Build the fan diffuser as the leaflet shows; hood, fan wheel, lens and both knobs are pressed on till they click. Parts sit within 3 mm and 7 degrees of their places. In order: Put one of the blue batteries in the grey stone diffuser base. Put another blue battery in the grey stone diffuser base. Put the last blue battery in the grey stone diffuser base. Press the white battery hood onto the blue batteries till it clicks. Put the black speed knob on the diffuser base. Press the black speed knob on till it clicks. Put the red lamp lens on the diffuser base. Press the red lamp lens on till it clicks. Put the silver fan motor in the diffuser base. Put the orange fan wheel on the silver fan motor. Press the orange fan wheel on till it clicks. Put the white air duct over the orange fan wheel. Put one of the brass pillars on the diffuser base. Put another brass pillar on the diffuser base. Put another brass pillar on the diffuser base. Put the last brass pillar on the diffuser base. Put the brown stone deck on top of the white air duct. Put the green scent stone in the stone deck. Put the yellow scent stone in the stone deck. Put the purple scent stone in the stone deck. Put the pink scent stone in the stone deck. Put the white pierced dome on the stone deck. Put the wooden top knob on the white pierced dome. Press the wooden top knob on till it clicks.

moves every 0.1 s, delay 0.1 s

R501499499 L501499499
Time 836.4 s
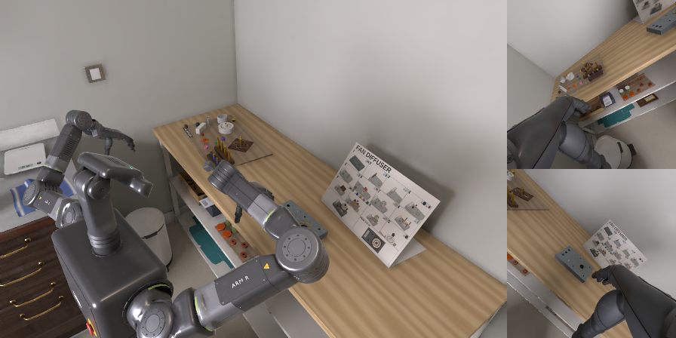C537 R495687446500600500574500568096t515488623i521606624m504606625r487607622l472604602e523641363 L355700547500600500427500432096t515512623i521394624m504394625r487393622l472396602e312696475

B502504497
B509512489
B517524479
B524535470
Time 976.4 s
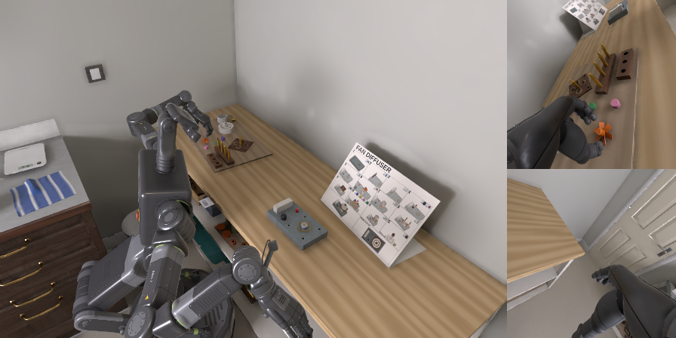C537 R518713367500600500587500451096t515488623i521606624m504606625r487607622l472604602e433707360 L425745664500600500406500533038t515480624i524427625m507427625r490460566l478461560e356702616

hold
L502506499t500496500i500503500m500504500
L503512499t500495500
L502513499i500503500m500504500
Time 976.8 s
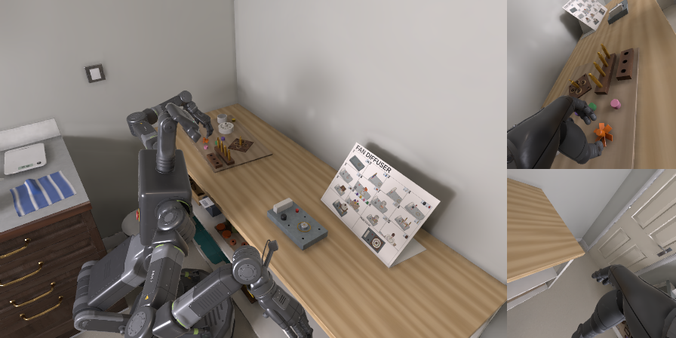C537 R518713367500600500587500451096t515488623i521606624m504606625r487607622l472604602e433707360 L425746664500600500406500533037t515480624i524428625m507428625r490460566l478461560e356702616

L501509500t500496500i500503500m500504500
L501505500t500496500i500503500m500504500
Lt500496500i500503500m500504500
L501500500t500496500i500503500m500505500
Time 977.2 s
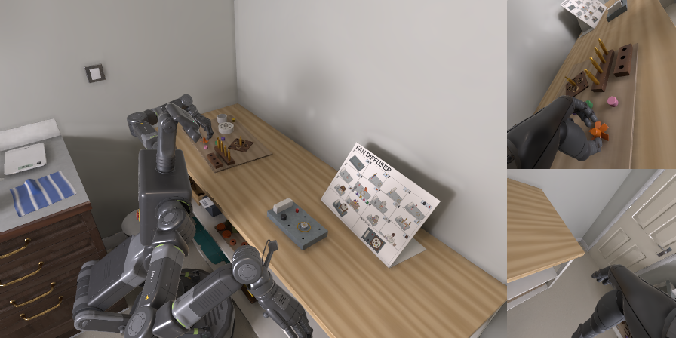C537 R518713367500600500587500451096t515488623i521606624m504606625r487607622l472604602e433707360 L425750664500600500406500533026t515474624i524432625m507433625r490460566l478461560e356703616

Lt500496500i500503500m500504500
Lt500496500i500503500m500505500
Lt500496500i500503500m500505500
Lt500496500i500503500m500505500
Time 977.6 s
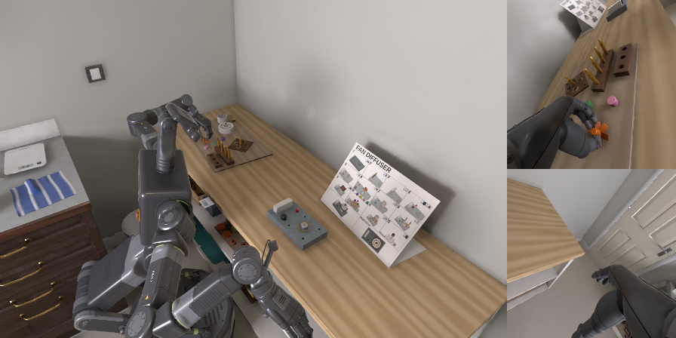C537 R518713367500600500587500451096t515488623i521606624m504606625r487607622l472604602e433707360 L425750664500600500406500533017t515469624i524435625m506438625r490460566l478461560e356703616

Lt500496500i500503500m500505500
Lt500496500i500504500m500505500
Lt500501500m499500500
L501499500i500504501
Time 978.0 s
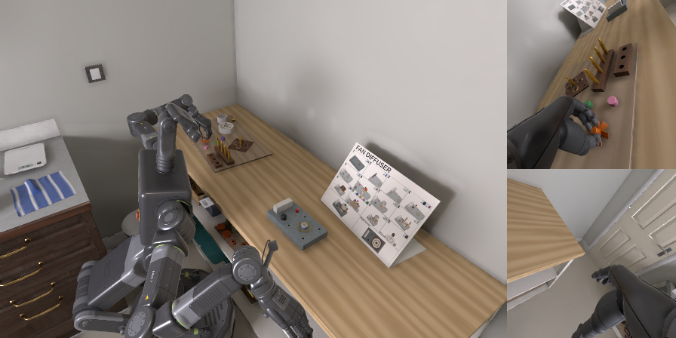C537 R518713367500600500587500451096t515488623i521606624m504606625r487607622l472604602e433707360 L425750664500600500406500533010t515466625i524439625m507443626r490460566l478461560e356703616

L501498500i500504500m500499499
L501495500i500505500
L501489500i500506500
L501476500i500505500
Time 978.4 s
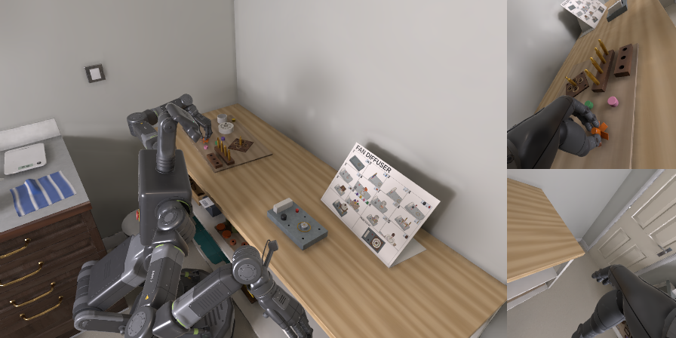C537 R518713367500600500587500451096t515488623i521606624m504606625r487607622l472604602e433707360 L425749664500600500406500533010t515468625i524444625m506442625r490460566l478461560e356703616

L501462500t500497499i500501499m500501500
L503454497t501491498i499502498m500503499r500500498l500500499
L506453493r500500497l501500497
L515463480500502501500t501491498i499503499
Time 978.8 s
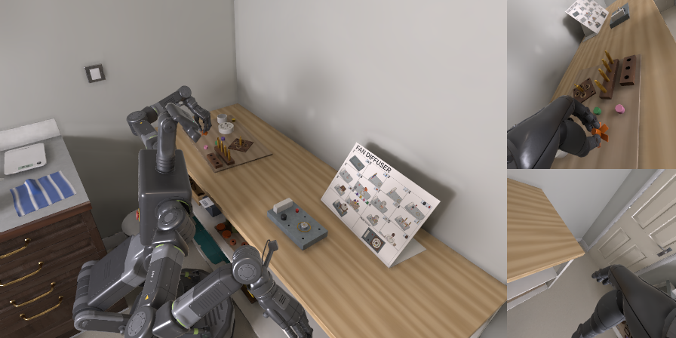C537 R518713367500600500587500451096t515488623i521606624m504606625r487607622l472604602e433707360 L426735663501600500406501533008t515467624i524446625m506443625r490460566l478461560e357701616

L525475466t501491497i499505498m499504498r500500497e502502501
L532488455500503500500r500500497l501500497
L535497451500503500500t501491497i498506498
L536501449499503500500t501489497m500505498r500500497
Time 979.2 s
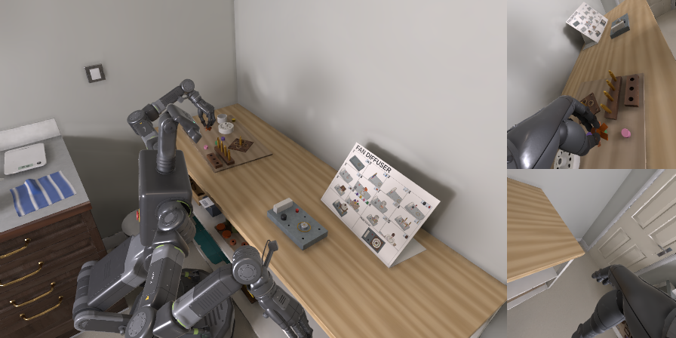C537 R518714367500600500587500451096t515488623i521606624m504606625r487607622l472604602e434708360 L435724650500600501407500536006t515465624i524446625m506443625r490460562l479461556e358701617

L536502448499503500500t502488497i498507498m500506498r500500497l500500498
L536502449499503499500t502487496i499507497l500500498
L537502448500503499500m500506497r499499497l500499498
L536502449500502500500
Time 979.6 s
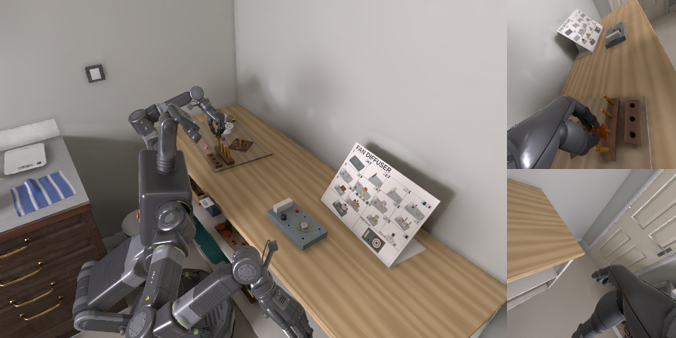C537 R518713367500600500587500451096t515488623i521606624m504606625r487607622l472604602e434708360 L450725629500600500408500540005t515465624i523446625m506443625r491460559l479461553e360700618

L536502449499503500500t501490497i498505498m500505498l500499499
L537502449499503499500t501491497m500504498r500499499l500499499
L536502449499503499500i499505498
L536502449500503500500t501490497i499506498m500505498r500498499l500499499
